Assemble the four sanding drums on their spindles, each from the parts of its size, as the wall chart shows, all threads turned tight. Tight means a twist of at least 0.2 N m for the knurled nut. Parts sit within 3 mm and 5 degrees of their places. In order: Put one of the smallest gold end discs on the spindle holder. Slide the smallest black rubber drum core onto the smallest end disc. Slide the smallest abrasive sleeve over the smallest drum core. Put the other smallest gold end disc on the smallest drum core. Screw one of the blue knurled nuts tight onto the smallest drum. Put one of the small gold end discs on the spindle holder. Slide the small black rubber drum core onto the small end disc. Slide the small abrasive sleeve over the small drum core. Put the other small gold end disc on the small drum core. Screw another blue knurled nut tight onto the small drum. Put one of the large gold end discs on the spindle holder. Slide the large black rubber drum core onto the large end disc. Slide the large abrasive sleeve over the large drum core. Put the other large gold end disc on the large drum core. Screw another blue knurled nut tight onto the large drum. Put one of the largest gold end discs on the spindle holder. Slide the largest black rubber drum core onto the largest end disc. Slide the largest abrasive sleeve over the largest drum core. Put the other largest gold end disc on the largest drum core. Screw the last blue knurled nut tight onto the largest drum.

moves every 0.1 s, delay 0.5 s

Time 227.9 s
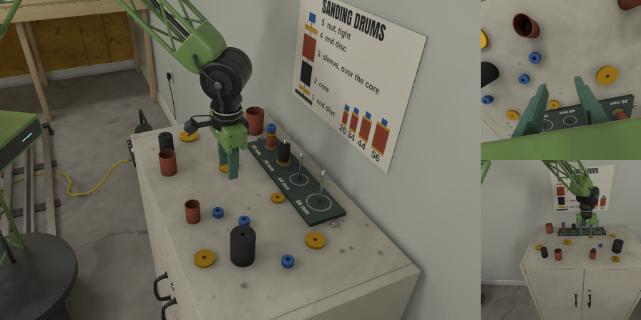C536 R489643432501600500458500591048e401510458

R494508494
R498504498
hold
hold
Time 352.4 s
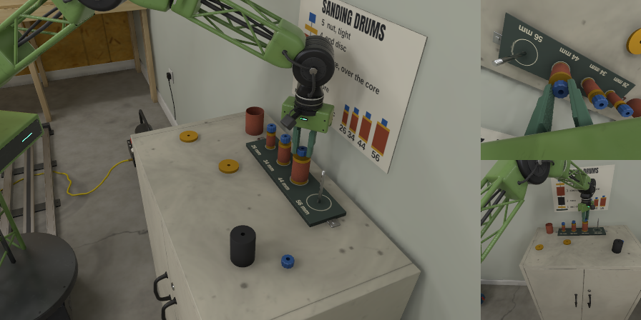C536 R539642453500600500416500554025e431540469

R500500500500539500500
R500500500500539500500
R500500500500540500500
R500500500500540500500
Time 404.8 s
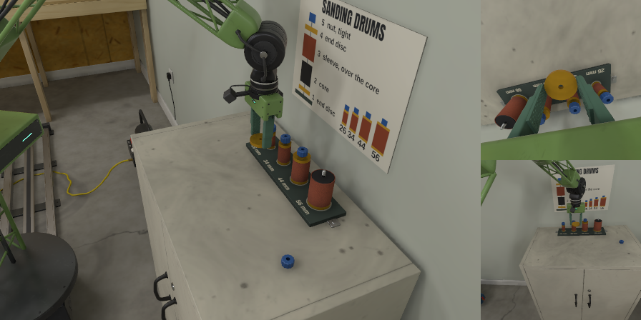C536 R518635457499600500458499591054e416521472

R536501470
R530510474
R519516484
R508518494
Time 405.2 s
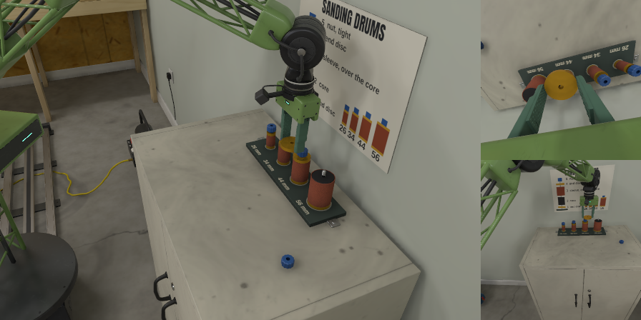C536 R535629442499600500458499591054e426535463

R502512499
hold
hold
R500500501
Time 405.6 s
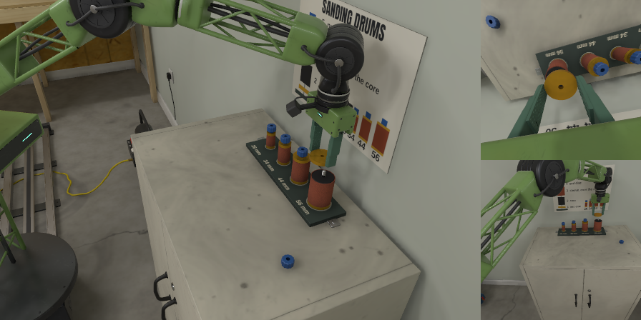C536 R548632431499600500458499591054e437553456

hold
hold
hold
R500501500
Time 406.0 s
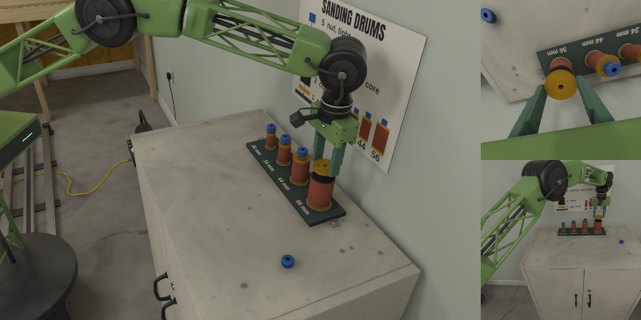C536 R549635431500600500458500591054e437555456

R500502500
R500504500
R499505500
R499505500
R500505500
R501504500
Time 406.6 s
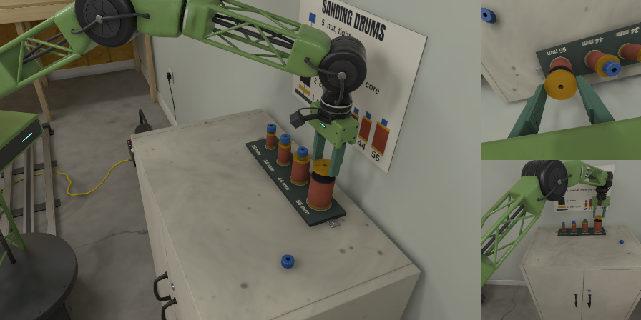C536 R549635431500600500458500591054e438555456

hold
hold
R500504500
R500507500
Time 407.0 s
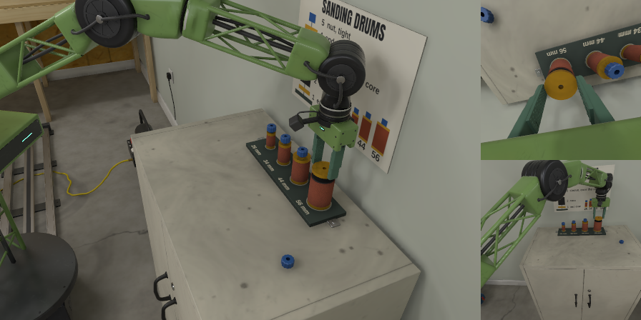C536 R548637431500600500458500591054e438555456

R500506500
R500505500500500500511
hold
hold
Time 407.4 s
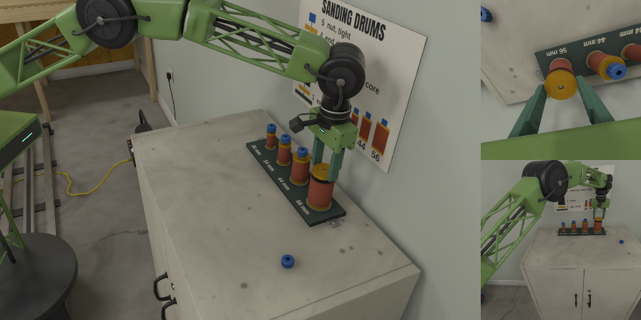C536 R549638431500600500458500591054e438555456

hold
hold
hold
hold
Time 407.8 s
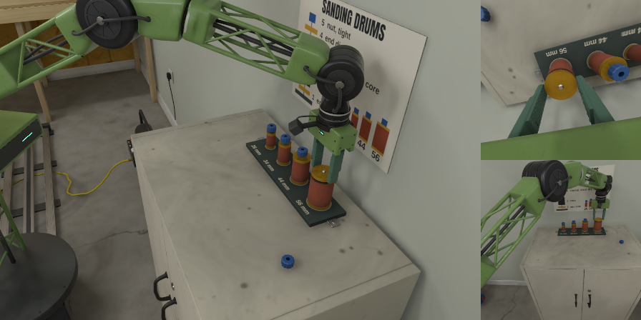C536 R549640431500600500458500591058e438556456

R499491499500499500500
R498482497500497500475
R493481487500493499500
R489489477500489500500
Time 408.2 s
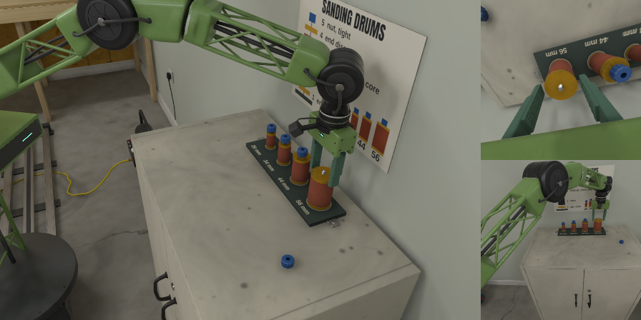C536 R549641431500600500458500591065e438556456

R485498471500486500500
R485506470500484500500
R485508471500483500500
R486510473500483500500
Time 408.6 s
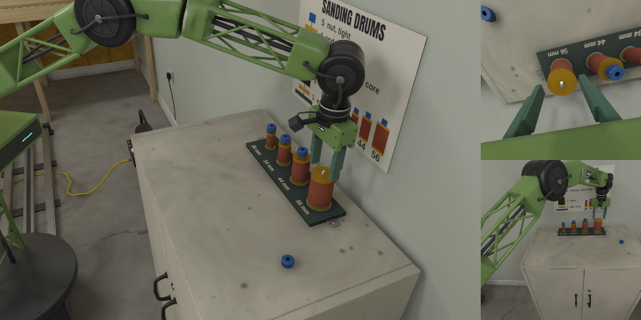C536 R547635429500600500453500588053e436553455

R487511475500483500500
R487511474500483500500
R488512474500484500500
R487513474500484500500
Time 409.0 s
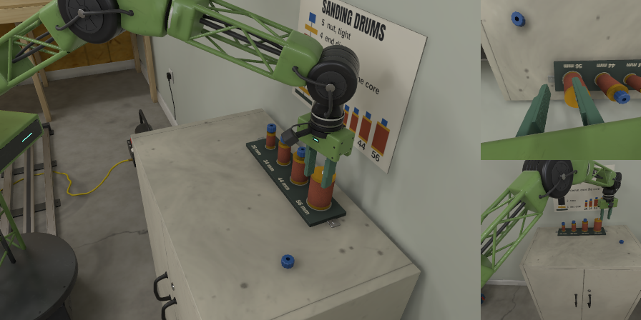C536 R541636415500600500433500575040e432550448

R486514473499483500500
R486515472499483500500
R485517472500485500500
R486519473500487500500
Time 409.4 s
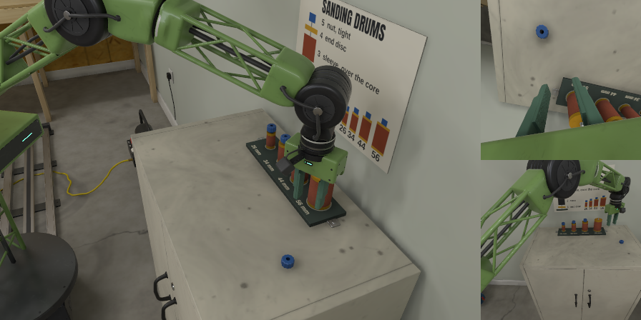C536 R536641404500600500416500555040e430549441

R490518480500492500500
R494515489500497500500
R498509495
R499504499
